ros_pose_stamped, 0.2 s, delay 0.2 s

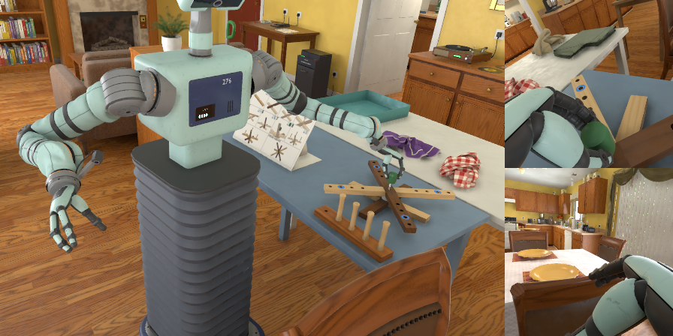R 271 -472 1112, 71 23 -66, 52 -81 28, 81, tips 13 -10 103, 18 89 104, 3 90 105. L 360 598 917, 32 -25 -91, -63 -78 -1, 25, tips 13 -17 105, 21 -54 105, 5 -55 106. Base. Camera 932 -690 1606, -63 62 -47, 68 73 5
right_pose: {position: {x: 0.2712, y: -0.4718, z: 1.1118}, orientation: {x: 0.857, y: 0.310, z: 0.412, w: 0.015}}
right_gripper: {position: 0.0806}
right_thumb: {thumb_x: 0.0126, thumb_y: -0.0103, thumb_z: 0.1033}
right_index: {index_x: 0.0178, index_y: 0.0890, index_z: 0.1043}
right_middle: {middle_x: 0.0034, middle_y: 0.0896, middle_z: 0.1053}
left_pose: {position: {x: 0.3604, y: 0.5981, z: 0.9170}, orientation: {x: 0.923, y: -0.325, z: 0.196, w: 0.066}}
left_gripper: {position: 0.0246}
left_thumb: {thumb_x: 0.0126, thumb_y: -0.0175, thumb_z: 0.1046}
left_index: {index_x: 0.0207, index_y: -0.0544, index_z: 0.1053}
left_middle: {middle_x: 0.0052, middle_y: -0.0550, middle_z: 0.1055}
base: {forward: 0.0000, left: 0.0000, turn_left: 0.000}

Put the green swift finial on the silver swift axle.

right_pose: {position: {x: 0.2713, y: -0.4717, z: 1.1119}, orientation: {x: 0.857, y: 0.310, z: 0.412, w: 0.015}}
left_pose: {position: {x: 0.3603, y: 0.5985, z: 0.9089}, orientation: {x: 0.923, y: -0.325, z: 0.195, w: 0.066}}
left_gripper: {position: 0.0100}
left_thumb: {thumb_x: 0.0137, thumb_y: -0.0347, thumb_z: 0.1005}
left_index: {index_x: 0.0193, index_y: -0.0468, index_z: 0.1030}
left_middle: {middle_x: 0.0047, middle_y: -0.0465, middle_z: 0.1025}
base: {forward: 0.0002, left: 0.0000, turn_left: 0.000}
